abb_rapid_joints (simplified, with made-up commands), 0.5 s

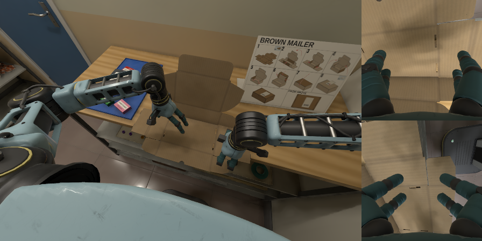R joints 97 37 -114 131 74 -73 -77, 340 -93 924, 12 -1 -99, -99 12 -12, 53, tips 19 -35 120, 19 35 120, -19 34 120, -19 -35 121. L joints 56 53 -65 123 -104 90 146, 389 149 944, -1 -15 -99, 14 98 -15, 112, tips 18 66 131, 19 -66 131, -19 -66 131, -19 66 131. Torso joints 737. Base. Head 17 57. Camera 120 20 1423, 52 15 -84, 29 -96 0
T_ROB_R: MoveAbsJ [97.0,36.9,-113.5,131.1,73.9,-73.0,-76.5], v10, fine, tool0;
T_ROB_R: g_MoveTo 53.2;
T_ROB_R: Set_thumb [18.6,-34.7,119.9];
T_ROB_R: Set_index [18.6,34.6,120.2];
T_ROB_R: Set_middle [-18.6,34.3,119.6];
T_ROB_R: Set_ring [-18.6,-34.7,120.5];
T_ROB_L: MoveAbsJ [55.6,53.5,-64.6,122.5,-104.2,89.9,145.5], v10, fine, tool0;
T_ROB_L: g_MoveTo 111.7;
T_ROB_L: Set_thumb [18.5,66.0,131.2];
T_ROB_L: Set_index [18.6,-65.8,131.0];
T_ROB_L: Set_middle [-18.6,-65.9,131.0];
T_ROB_L: Set_ring [-18.6,65.8,131.0];
Set_torso [736.8];
Set_base [0.0,0.0,0.0];
Set_head [16.7,57.3];

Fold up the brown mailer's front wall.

T_ROB_R: MoveAbsJ [91.3,14.7,-118.2,133.1,50.9,-82.8,-53.3], v200, fine, tool0;
T_ROB_R: g_MoveTo 54.1;
T_ROB_R: Set_thumb [18.7,-35.4,117.8];
T_ROB_R: Set_index [18.6,35.3,117.8];
T_ROB_R: Set_middle [-18.6,35.7,117.7];
T_ROB_R: Set_ring [-18.6,-35.3,118.0];
T_ROB_L: MoveAbsJ [58.7,35.7,-73.1,103.0,-115.2,92.9,153.0], v200, fine, tool0;
T_ROB_L: Set_thumb [18.5,65.4,131.2];
T_ROB_L: Set_index [18.6,-65.3,131.1];
T_ROB_L: Set_middle [-18.6,-65.6,131.1];
T_ROB_L: Set_ring [-18.6,65.6,131.1];
Set_torso [738.5];
Set_base [0.1,-0.1,0.0];
Set_head [16.6,57.3];
